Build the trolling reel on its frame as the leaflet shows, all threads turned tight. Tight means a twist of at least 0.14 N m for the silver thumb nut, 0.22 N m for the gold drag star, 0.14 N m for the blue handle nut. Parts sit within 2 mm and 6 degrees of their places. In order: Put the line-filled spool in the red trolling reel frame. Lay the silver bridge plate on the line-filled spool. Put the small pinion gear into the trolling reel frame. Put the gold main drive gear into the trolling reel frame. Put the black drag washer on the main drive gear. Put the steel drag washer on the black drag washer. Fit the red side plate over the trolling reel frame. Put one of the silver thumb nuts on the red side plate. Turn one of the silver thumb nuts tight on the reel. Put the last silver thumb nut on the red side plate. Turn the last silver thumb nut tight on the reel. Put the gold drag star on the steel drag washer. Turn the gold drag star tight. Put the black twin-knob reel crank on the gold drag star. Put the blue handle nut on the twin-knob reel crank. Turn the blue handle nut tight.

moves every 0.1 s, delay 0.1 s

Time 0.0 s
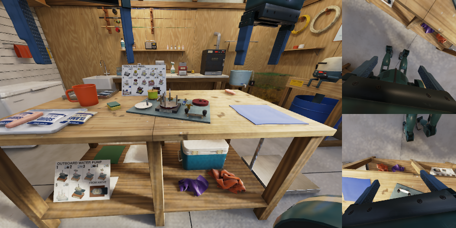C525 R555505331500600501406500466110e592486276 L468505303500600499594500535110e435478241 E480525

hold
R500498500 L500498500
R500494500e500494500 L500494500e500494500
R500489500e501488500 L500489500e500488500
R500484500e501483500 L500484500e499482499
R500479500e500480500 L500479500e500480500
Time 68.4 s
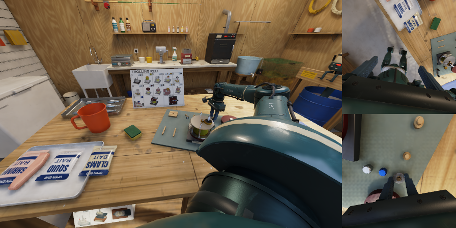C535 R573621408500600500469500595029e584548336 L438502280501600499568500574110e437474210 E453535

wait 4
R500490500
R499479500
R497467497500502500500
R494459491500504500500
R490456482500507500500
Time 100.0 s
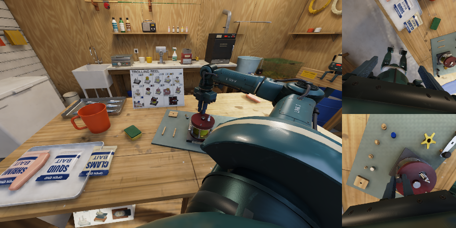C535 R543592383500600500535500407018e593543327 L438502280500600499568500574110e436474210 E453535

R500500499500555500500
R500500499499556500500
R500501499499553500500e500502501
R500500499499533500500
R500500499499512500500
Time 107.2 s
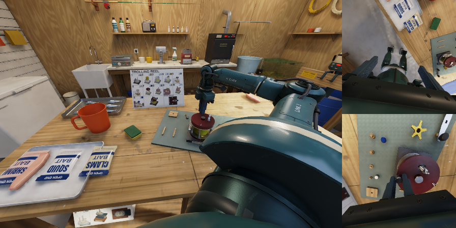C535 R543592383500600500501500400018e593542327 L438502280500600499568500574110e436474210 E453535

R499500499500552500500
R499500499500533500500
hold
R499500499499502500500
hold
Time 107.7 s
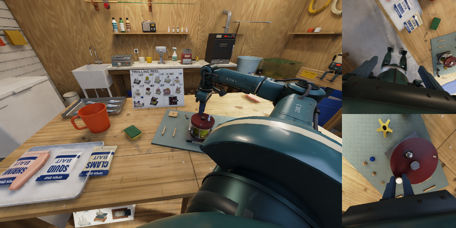C535 R543592383500600501445500417018e593542327 L438502280500600499568500574110e436474210 E453535

hold
R499500499500499500510
R499500499500499500508
hold
hold
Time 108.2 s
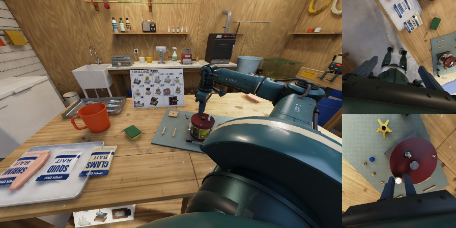C535 R543592383500600500444500417026e593542327 L438502280501600500568500574110e437474210 E453535

R501500501500496500500
R501500500500477500500
R500500500500457500500
R500500500500448501500
R500500501500446501500e500502501
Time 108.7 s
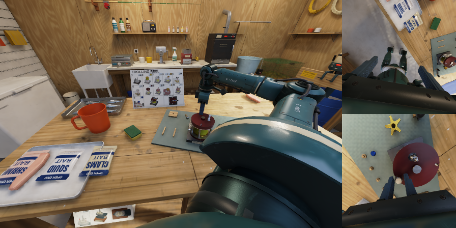C535 R543592383500600500474500404026e593542327 L438502280501600500568500574110e436474210 E453535

R500500501500445500500
R500500500500445500500
R500500500500445500500
R500500500500445500500
R500500500500445501500
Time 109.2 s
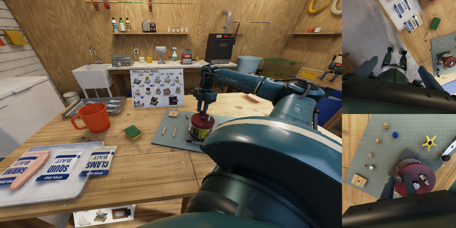C535 R543592383500600500574500433026e593542327 L438502280501600500568500574110e436474210 E453535

R500500501500445501500e501502500
R500500501500445500500
R499500500500445500500
R500500500500446500500
R500500500500446501500
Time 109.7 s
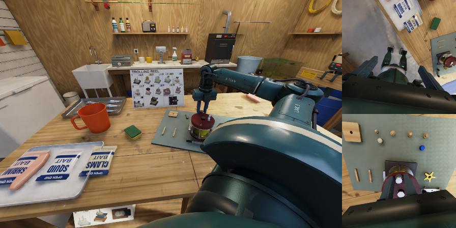C535 R543592383501600500598500517026e593543327 L438502280501600499568500574110e437474210 E453535

R500500500500445501500
R500500500500445501500
R500500500500445500500e501502500
R500500500500445500500
R499500500500445501500
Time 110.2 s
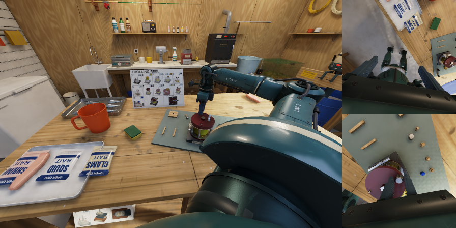C535 R543592383500600500539500592026e593543327 L438502280501600499568500574110e437474210 E453535

R499500500500445501500
R500500499500445500500
R500500499500445500500
R500500500500446500500e501502500
R500500500500446501500
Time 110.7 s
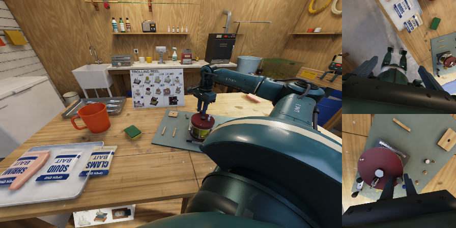C535 R543592383500600500434500575026e593543327 L438502280501600499568500574110e437474210 E453535

R500500500500445500500
R501500500500448500500
R500500500500467500500
R500500500500488500500
hold
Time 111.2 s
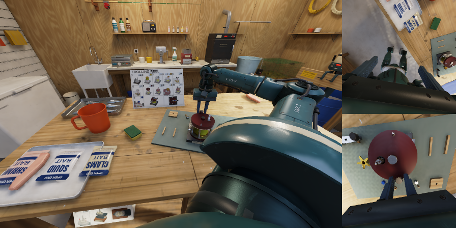C535 R543592383500600500400500506026e593542327 L438502280501600500568500574110e437474210 E453535

R500500500500500500474
hold
hold
hold
hold
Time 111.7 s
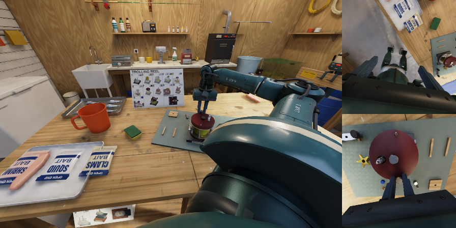C535 R543592383500600500400500506019e593542327 L438502280500600499568500574110e436474210 E453535

hold
R500500500500523500500
R499500500500545500500
R500500500500554500500e500503502
R500500500500554500500
R500500500500555500500
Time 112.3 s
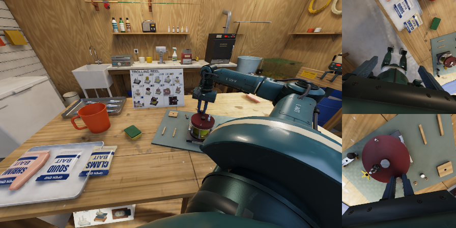C535 R543592383500600500416500555019e593543327 L438502280500600499568500574110e437474210 E453535

R500500500500555499500
R500500500500555499500
R500500500500555500500
R500500500500555500500
R501500500500555500500
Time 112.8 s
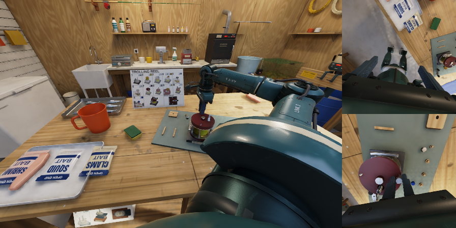C535 R543592383500600501511499599019e593542327 L438502280501600499568500574110e437474210 E453535

R501500500499555500500e500502501
R501500500499555500500
R501500499500555499500
R501500499500555499500
R501500499499555499500
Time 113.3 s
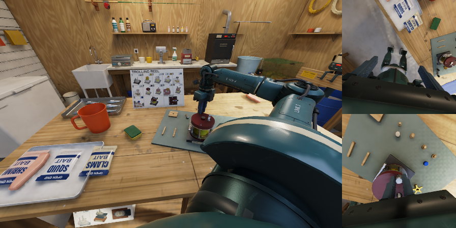C535 R543592383500600501590500543019e593542327 L438502280501600499568500574110e437474210 E453535

R501500499499555500500
R500500499500555500500
R500500499500555499500e501502500
R500500499500555499500
R500500499499554500500
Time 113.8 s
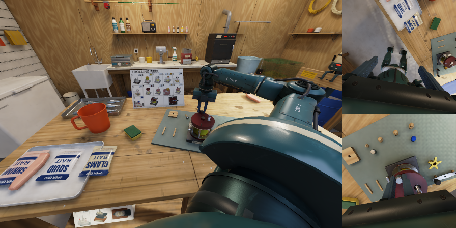C535 R543592383500600501585500447019e593543327 L438502280500600499568500574110e436474210 E453535

R500500499499554500500
R500500499499555499500
R500500499500555499500
R500500499500555499500e501502500
R499500499500555500500
